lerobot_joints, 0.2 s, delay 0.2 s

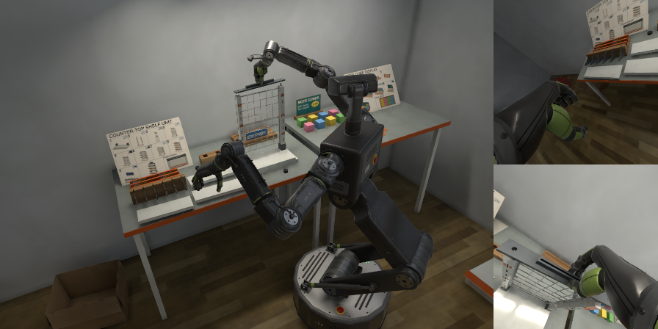R joints 128 14 -96 46 78 -97 54, 615 -186 1217, 6 -5 -100, 87 -49 8, 7, tips 14 34 124, 24 56 126, 6 58 125, -10 42 56, -22 41 51. L joints 116 97 -79 111 80 -88 26, 379 504 1049, 9 2 -100, -96 -26 -9, 56, tips 15 -11 124, 21 -82 125, 4 -83 125, -13 -82 122, -27 -85 109. Torso joints 310. Base. Camera -404 1220 1798, 54 -65 -53, -80 -60 -7
{"right_j1.pos": 128.5, "right_j2.pos": 14.3, "right_j3.pos": -96.1, "right_j4.pos": 46.2, "right_j5.pos": 78.4, "right_j6.pos": -96.6, "right_j7.pos": 53.9, "right_grip.pos": 8, "right_thumb_x.pos": 14.0, "right_thumb_y.pos": 34.3, "right_thumb_z.pos": 124.2, "right_index_x.pos": 23.6, "right_index_y.pos": 56.1, "right_index_z.pos": 125.9, "right_middle_x.pos": 5.8, "right_middle_y.pos": 57.6, "right_middle_z.pos": 124.7, "right_ring_x.pos": -9.7, "right_ring_y.pos": 42.0, "right_ring_z.pos": 55.9, "right_little_x.pos": -21.7, "right_little_y.pos": 41.4, "right_little_z.pos": 50.6, "left_j1.pos": 115.8, "left_j2.pos": 96.6, "left_j3.pos": -79.1, "left_j4.pos": 110.7, "left_j5.pos": 80.1, "left_j6.pos": -87.7, "left_j7.pos": 26.4, "left_grip.pos": 59, "left_thumb_x.pos": 14.8, "left_thumb_y.pos": -10.9, "left_thumb_z.pos": 124.2, "left_index_x.pos": 20.8, "left_index_y.pos": -82.0, "left_index_z.pos": 125.0, "left_middle_x.pos": 4.1, "left_middle_y.pos": -82.7, "left_middle_z.pos": 125.3, "left_ring_x.pos": -12.7, "left_ring_y.pos": -82.4, "left_ring_z.pos": 122.0, "left_little_x.pos": -27.4, "left_little_y.pos": -84.6, "left_little_z.pos": 109.3, "t1.pos": 309.8, "forward.pos": 0.0, "left.pos": 0.0, "turn_left.pos": 0.0}

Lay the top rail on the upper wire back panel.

{"right_j1.pos": 128.4, "right_j2.pos": 14.4, "right_j3.pos": -96.2, "right_j4.pos": 46.5, "right_j5.pos": 78.1, "right_j6.pos": -96.4, "right_j7.pos": 54.1, "right_grip.pos": 0, "right_thumb_x.pos": 17.0, "right_thumb_y.pos": 45.3, "right_thumb_z.pos": 121.2, "right_index_x.pos": 22.6, "right_index_y.pos": 48.1, "right_index_z.pos": 122.9, "right_middle_x.pos": 5.8, "right_middle_y.pos": 54.6, "right_middle_z.pos": 123.7, "right_ring_x.pos": -10.7, "right_ring_y.pos": 43.0, "right_ring_z.pos": 55.9, "right_little_x.pos": -21.0, "right_little_y.pos": 40.7, "right_little_z.pos": 51.1, "left_j1.pos": 115.8, "left_j2.pos": 96.7, "left_j3.pos": -79.1, "left_j4.pos": 110.6, "left_j5.pos": 80.2, "left_j6.pos": -87.6, "left_j7.pos": 26.4, "left_grip.pos": 59, "left_thumb_x.pos": 14.9, "left_thumb_y.pos": -10.4, "left_thumb_z.pos": 124.4, "left_index_x.pos": 20.8, "left_index_y.pos": -82.5, "left_index_z.pos": 125.1, "left_middle_x.pos": 3.7, "left_middle_y.pos": -83.2, "left_middle_z.pos": 125.0, "left_ring_x.pos": -12.7, "left_ring_y.pos": -81.8, "left_ring_z.pos": 121.9, "left_little_x.pos": -27.5, "left_little_y.pos": -84.8, "left_little_z.pos": 108.8, "t1.pos": 309.9, "forward.pos": 0.2, "left.pos": 0.1, "turn_left.pos": 0.0}
